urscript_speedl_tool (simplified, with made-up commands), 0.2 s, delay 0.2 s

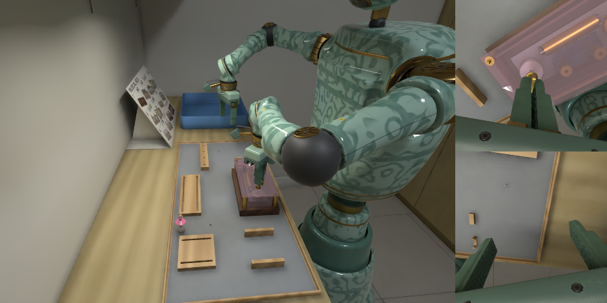R 11 431 1045, 0 100 0, -45 0 89, 88. L 107 465 654, 0 100 -1, 63 1 78, 3. Base. Camera 570, 1 49 87, 100 -3 0

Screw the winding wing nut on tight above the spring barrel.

right: speedl(in_tool([0.000, 0.000, 0.000, 0.00, 0.00, 0.00]), a=5)
right: rq_move(51)
left: speedl(in_tool([0.000, 0.000, 0.000, 0.00, 0.00, 0.02]), a=5)
left: rq_move(164)
set_base([0.000, 0.000, 0.00])
